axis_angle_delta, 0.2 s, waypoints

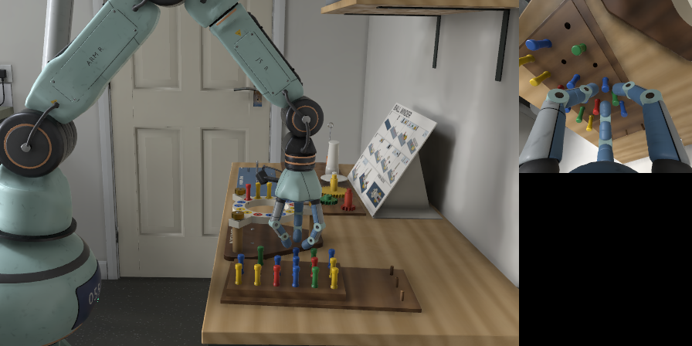R 455 36 81, 0 0 -100, 92 39 0, 25, tips 0 -20 146, 18 10 146, -18 10 146. Base. Camera 350 -990 485, 2 97 -25, 100 -2 2

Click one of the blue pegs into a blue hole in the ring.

position: -0.2 0.1 -1.5; gripper: 1.7; thumb: 0.0 0.4 0.0; index: -0.4 -0.2 0.0; middle: 0.4 -0.2 0.0
base: 0.0 0.0 0.0
